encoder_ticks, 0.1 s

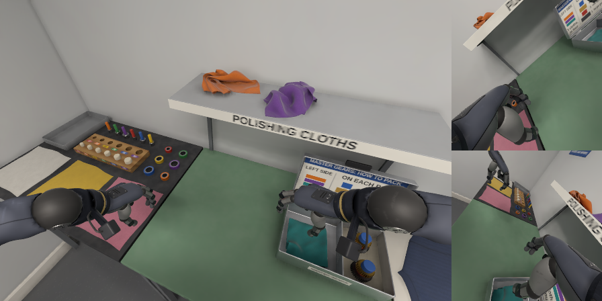R joints 86 77 -102 142 53 -44 35, 380 -179 253, 7 6 -100, 73 67 9, 70, tips 15 4 124, 24 89 125, 7 89 125, -10 41 66, -21 39 59. L joints 81 80 -104 133 43 -40 45, 424 238 211, 7 -4 -100, -88 47 -8, 46, tips 15 -16 125, 24 -77 125, 6 -77 125, -10 -40 66, -21 -39 60. Torso joints 804. Head 0 43. Camera 133 0 721, 73 0 -68, 0 -100 0
3022,2929,882,3668,2649,1553,2447,70,15,4,124,24,89,125,7,89,125,-10,41,66,-21,39,59,2965,2953,859,3567,2535,1594,2564,46,15,-16,125,24,-77,125,6,-77,125,-10,-40,66,-21,-39,60,804,2048,2537

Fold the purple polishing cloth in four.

3021,2929,882,3667,2650,1553,2446,70,15,4,124,24,89,125,7,89,125,-10,41,66,-21,39,59,3026,2942,895,3571,2672,1546,2476,44,15,-18,125,24,-75,125,6,-75,125,-10,-40,65,-21,-39,60,804,2048,2537
